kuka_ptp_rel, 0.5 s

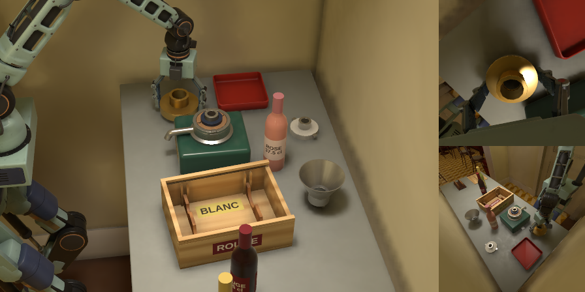R joints -16 37 8 99 -7 45 -47, 501 194 28, -1 0 -100, 96 -27 -1, 113. Torso joints 333. Base. Camera 407 -1457 1373, 9 73 -67, 99 -12 1

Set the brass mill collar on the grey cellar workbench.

PTP_REL {A1 -0.09, A2 0.22, A3 -0.14, A4 -0.07, A5 0.08, A6 -0.14, A7 0.45}
GRIP(103.8)
